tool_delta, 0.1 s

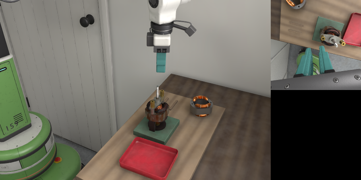R 72 437 815, 0 100 0, -7 0 -100, 18. Camera 677, -1 54 84, 100 3 0

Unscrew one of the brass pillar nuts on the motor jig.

R512517505500501538500
